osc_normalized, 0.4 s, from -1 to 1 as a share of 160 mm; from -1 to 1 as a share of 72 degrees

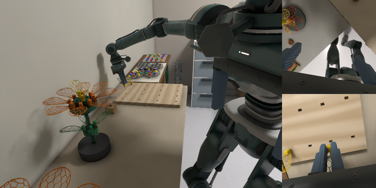R 342 -608 84, -20 12 -97, 53 85 0, 9. L 312 236 345, 0 0 -100, -1 -100 0, 110. Base. Camera 512 404 518, -23 -86 -46, -95 30 -9

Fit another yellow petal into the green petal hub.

[0.324, 0.507, 0.360, -0.010, -0.012, 0.021, 0.88, 0.000, 0.000, 0.000, 0.000, 0.000, 0.000, -1.00, 0.000, 0.000, 0.000]
